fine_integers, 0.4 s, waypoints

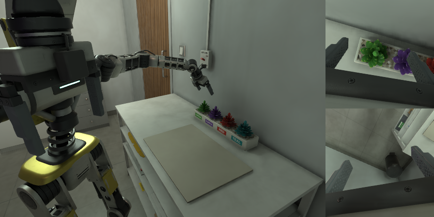R 349 -203 450, 0 0 -100, 0 100 0, 110. L 407 731 205, 34 43 -84, 79 -62 0, 110. Base. Camera 583 -373 583, -37 83 -41, 92 38 -5
34853,-20328,45039,-3,31413,15,11000,40654,73126,20545,-25129,-12256,-7451,11000,0,0,0

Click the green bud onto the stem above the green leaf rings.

34852,-20330,45035,-3,31412,15,11000,38523,70807,20928,-25123,-12257,-7449,11000,7,-7,-3
